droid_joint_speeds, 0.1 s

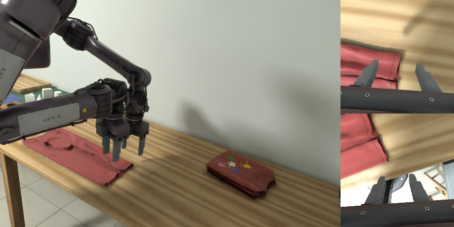R joints -35 1 -5 131 -21 -96 25, 270 -172 153, 0 1 -100, 0 -100 -1, 43. L joints 65 -8 -103 58 -68 -16 -9, 423 -90 82, 1 -1 -100, 27 -96 1, 70. Torso joints 880. Base. Camera -122 -749 581, 69 62 -37, 69 -71 12

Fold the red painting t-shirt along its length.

[0.00, -0.02, 0.00, 0.03, 0.00, -0.03, -0.01, 0.61, 0.07, -0.04, -0.08, -0.06, -0.02, 0.18, 0.00, 0.36, -0.010, 0.000, 0.000, 0.00]
